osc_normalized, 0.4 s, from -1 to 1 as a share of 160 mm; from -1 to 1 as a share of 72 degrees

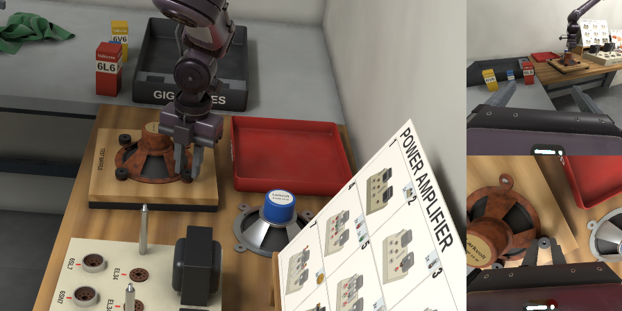R 436 -290 61, 0 0 -100, 37 -93 0, 23. L 407 350 163, 38 -91 -15, -93 -37 -9, 110. Base. Camera -425 -1094 840, 66 53 -53, 67 -73 10

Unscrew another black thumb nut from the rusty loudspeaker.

[-0.005, -0.001, 0.001, 0.001, 0.001, 0.671, 0.72, 0.000, 0.000, 0.000, 0.000, 0.000, 0.000, -1.00, 0.000, 0.000, 0.000]
